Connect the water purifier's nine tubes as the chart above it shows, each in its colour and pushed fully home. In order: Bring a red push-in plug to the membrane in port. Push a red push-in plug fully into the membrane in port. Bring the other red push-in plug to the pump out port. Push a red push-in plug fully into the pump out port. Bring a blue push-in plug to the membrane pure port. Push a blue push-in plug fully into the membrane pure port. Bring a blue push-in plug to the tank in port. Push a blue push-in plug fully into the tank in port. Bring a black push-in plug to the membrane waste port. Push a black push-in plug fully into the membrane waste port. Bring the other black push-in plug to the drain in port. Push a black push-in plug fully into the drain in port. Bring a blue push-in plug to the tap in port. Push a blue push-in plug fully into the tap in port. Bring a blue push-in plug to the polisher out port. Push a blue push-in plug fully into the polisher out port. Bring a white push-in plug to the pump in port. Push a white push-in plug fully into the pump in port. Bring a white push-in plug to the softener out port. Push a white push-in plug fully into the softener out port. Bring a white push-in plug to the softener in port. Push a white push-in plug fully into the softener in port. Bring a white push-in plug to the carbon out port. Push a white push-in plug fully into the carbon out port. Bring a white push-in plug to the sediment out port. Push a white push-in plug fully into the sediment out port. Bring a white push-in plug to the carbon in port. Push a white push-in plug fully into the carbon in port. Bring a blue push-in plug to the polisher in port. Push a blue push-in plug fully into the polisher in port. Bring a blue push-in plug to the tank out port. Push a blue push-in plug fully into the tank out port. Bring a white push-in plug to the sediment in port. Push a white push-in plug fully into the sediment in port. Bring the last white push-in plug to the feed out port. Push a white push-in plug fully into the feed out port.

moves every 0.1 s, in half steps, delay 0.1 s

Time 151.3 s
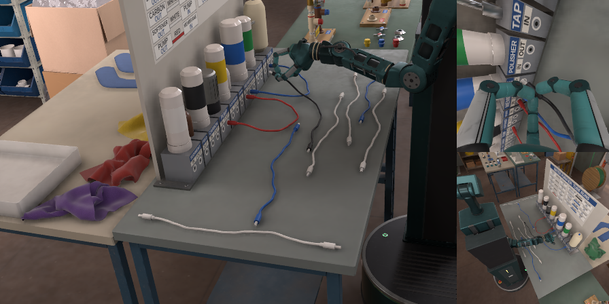C530 R520699706422560515548575454007t500494629i512507636m487508636e623684645

R484512465468480491500
R469530474470484492500i487492489m513492489
R457536486476488493500i487492489m513492489
R456530499487494495500t500501501i487492489m513492489
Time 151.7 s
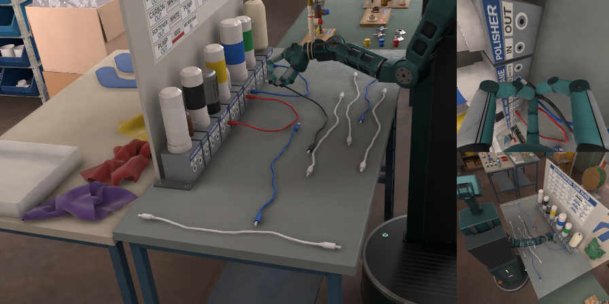C530 R515704699425566491559560446007t500494629i512507636m487508636e618682649

R466518506t500501500
Ri487492489m513492489
Ri487492489m513492489
Ri487492489m513492489
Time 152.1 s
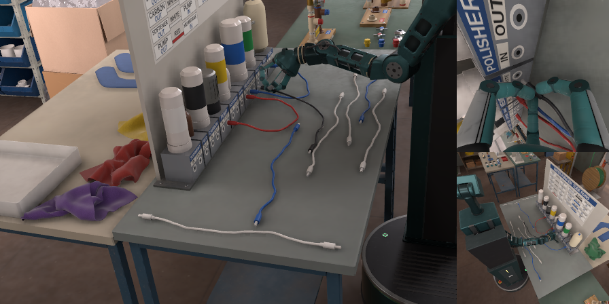C530 R509707699427567488561557445007t500494629i512507636m487508636e612679653

R500500500i487492489m513492489
Ri487492489m513492489
R493500503t500500501i487492489m513492489
R484502507501500503500i487492489m513492489
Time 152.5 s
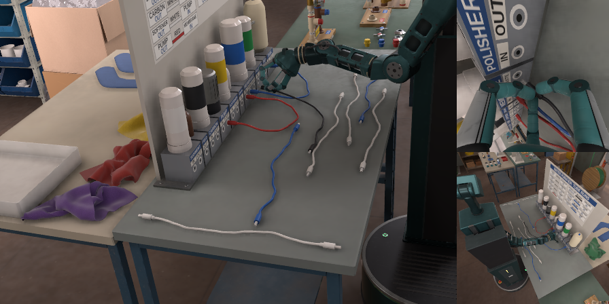C530 R509707699427567488561557445007t500495629i512507636m487508636e612679653

R482502508i487492489m513492489
R485502505i487492489
R489500503m513492490
R495500501i488492490m512492490
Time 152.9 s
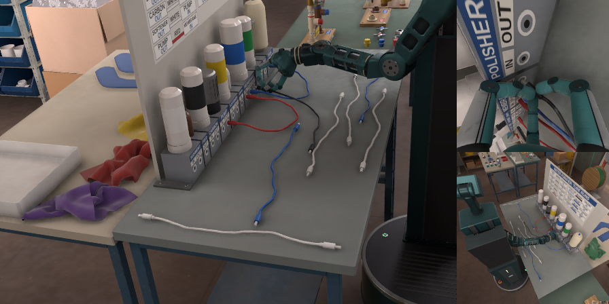C530 R506707701426566488561558445007t500495629i512507636m487508636e610677655

R496498502t500498502i487493489m513493489
hold
R497500501
Rt500499502
Rt500500501i486492488m514492488
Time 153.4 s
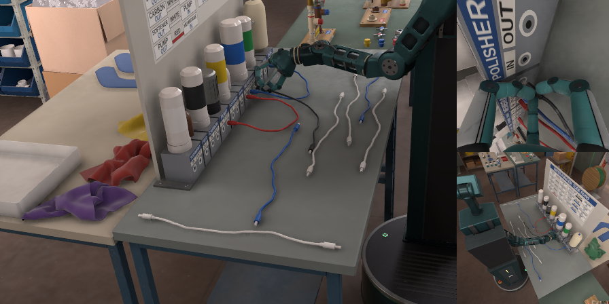C530 R505707701426566488561558445007t500494629i512507636m487508636e609677655

Rt500501501m515491488
R497498501501502505500
R498494503506508513500
R498492503508514518500
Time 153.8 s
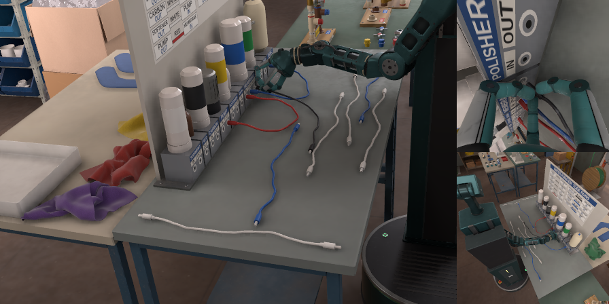C530 R505707701425565489560559445007t500494629i512507636m487508636e609677655

R497490505508516521500m514492488
R499490506506512517500
hold
Rt500501500i487492489m513492489
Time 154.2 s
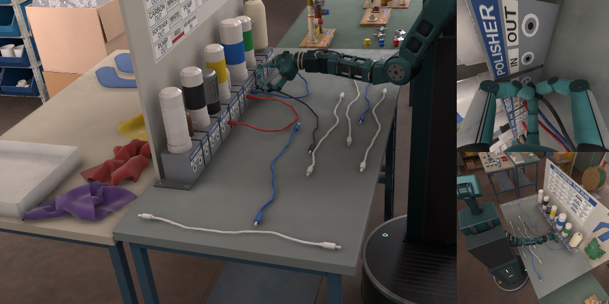C530 R505706701417555499546568444007t500494630i513507636m487508636e613679651

Rm513492490
Ri488492490m512492490
Rt500500499
Rm512493491
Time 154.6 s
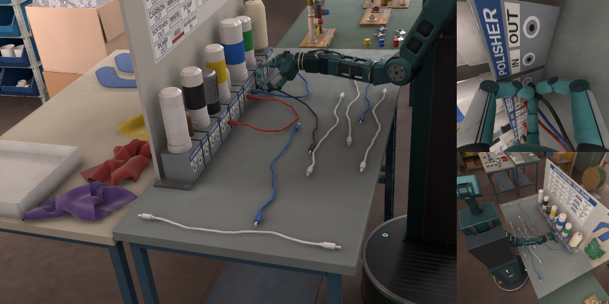C530 R505706702416555499545569444007t500494630i512507636m487508636e613680651

R496498502t500503498i485491487m516491487
R492496505i482490484m518490484
R489494507
hold
hold
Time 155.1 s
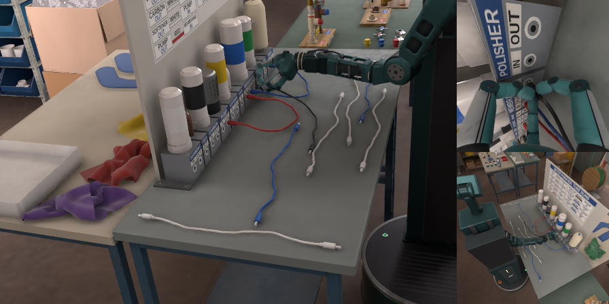C530 R504705702416555499546569444007t500494629i512507636m487508636e612679652

R496496502i484491486m516491486
R496498502500500500500t500501500i493496495m507496495
Rt500499500i500500501m500500501
R499496502i501501500m499501500
Rt500497500i502501500m498501500
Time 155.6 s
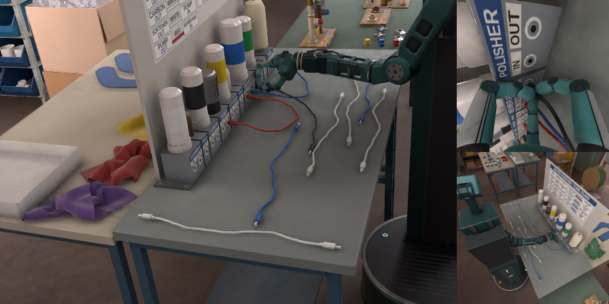C530 R504706702416555499546569444007t500495629i512507636m487508636e612679652

R497500501t500497500i502501499m498501499
Rt500494501i504502499m496502499
R501500498t500492504i503502500
R507500497503502507500t500492505m498501500
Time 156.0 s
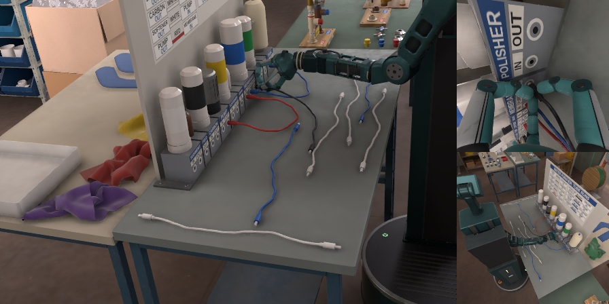C530 R504705702416555499546569444014t500491629i515509636m484509636e612679652

R510500494505506515500t500492506
R514504492506508517500t500494505
R514504492505508515500
R509500496504506509500t500499501
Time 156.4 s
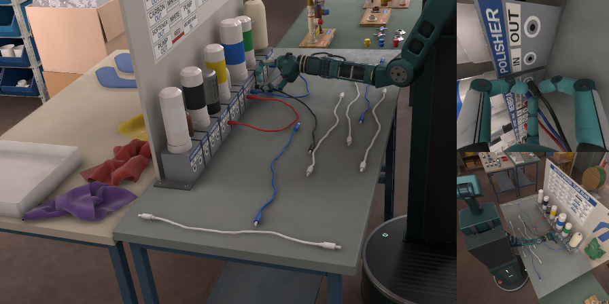C530 R506705701412548504538574444023t500481635i517510636m482510636e614681649

hold
hold
hold
Rt500505500i496498500m504498500
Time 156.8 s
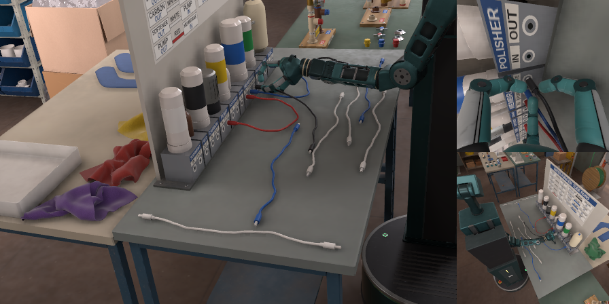C530 R507705701410544507533576445024t500480636i517510636m482510636e616682648

R500500500
Ri496498500
Rt500504500i496498500m504498500
Rt500504500i496498500m504498500
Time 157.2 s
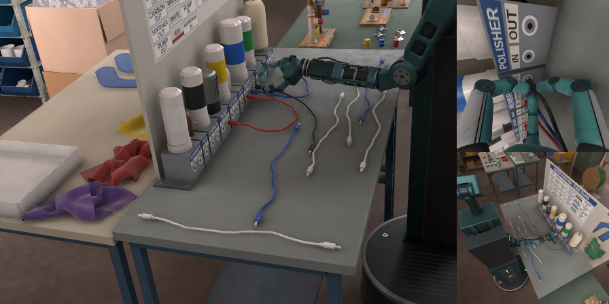C530 R507705701410544507533576445015t500485636i514508636m486508636e616682648

Rt500504500i496498500m504498500
Rt500503500i500500499m504498500
Rt500501499i497498498m503498498
Rt500502498i494497496m505497496
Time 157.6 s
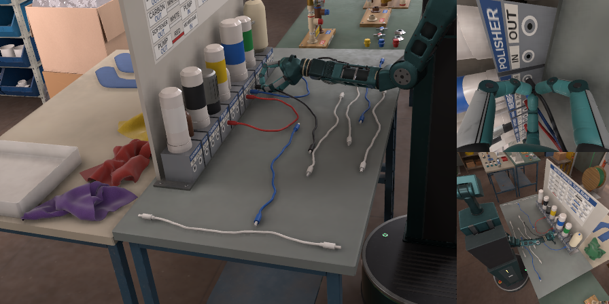C530 R507705701410544507533576445009t500489636i512507637m488507637e616682648

Rt500502498
Rm505497497
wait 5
R496500502
R492500502
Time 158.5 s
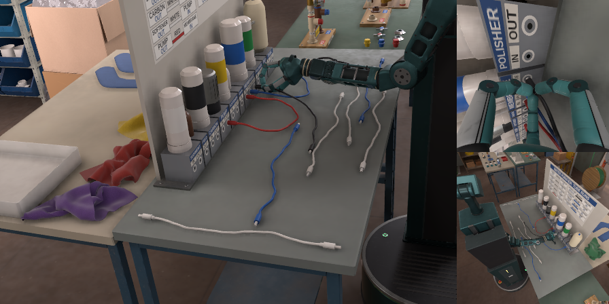C530 R507705701410544507533576445007t500491635i511507636m489507636e616682648

R488500505
R483500506
R480498507
R477498507
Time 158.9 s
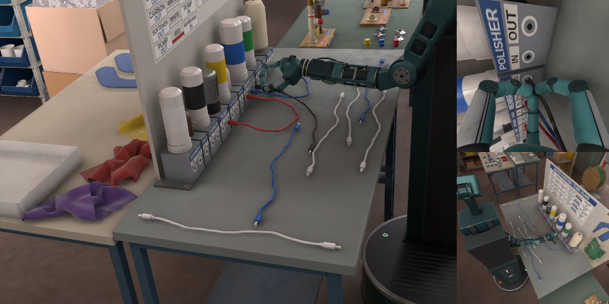C530 R506705701410544507533576444007t500491634i511507636m488507635e615681648

R477500507
hold
hold
hold
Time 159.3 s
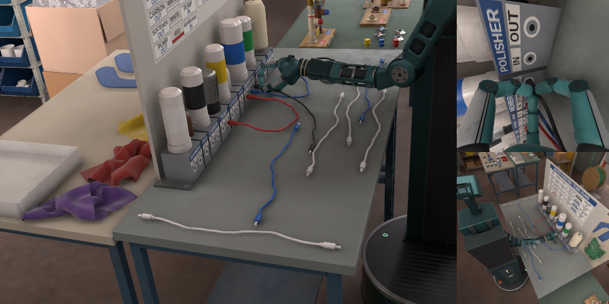C530 R505705702410544507533576444008t500491634i512507635m488507635e614680649

R504494498t500500501i495497498m504498499
R522484487497498501500t500496501i499499499m501500500
R537470478492500505500t500492502i504502500m496502501
R545450471485504510500t500491502i505503499m494503501
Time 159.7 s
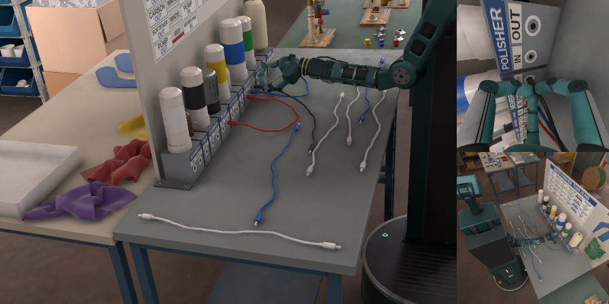C530 R507704701410544506534576444007t500490635i512507637m489506636e616682647

R527434463470510519500t500494501i504502499
R496432463457514526500
R480456474462510521500
R484480488477506512500
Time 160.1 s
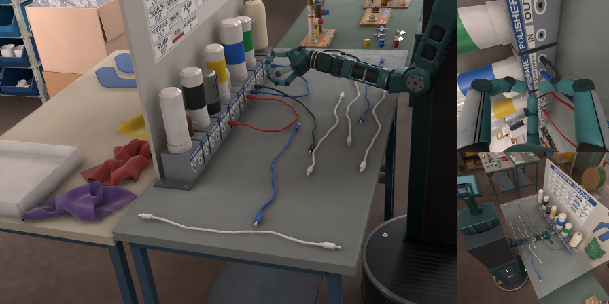C530 R512693695407536504523569431020t500482637i516509636m484509637e623685641

R492486493486504508500
R496486491486502508500
R495488488487502506500i499500500
R494490490485502505500
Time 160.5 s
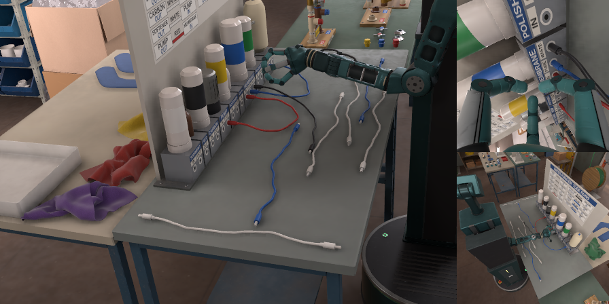C530 R509688691404526503513556418022t500481636i517510636m484509637e623685640

R492490490485502505500
R493492491485502505500
R493488489483504506500
R486480477466506515500
